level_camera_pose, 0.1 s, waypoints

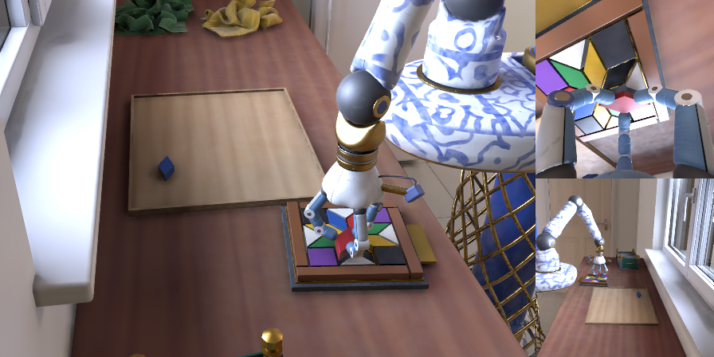R 140 624 788, 0 100 0, -75 0 -66, 31, tips 0 -24 132, 20 11 132, -20 11 132. Base. Camera 667, 1 54 84, 100 -3 0
R535656447500600500425500434031t500500500i500500500m500500500 B500500500

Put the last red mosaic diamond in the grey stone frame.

R535658446500600500425500434016i497499499m503499499
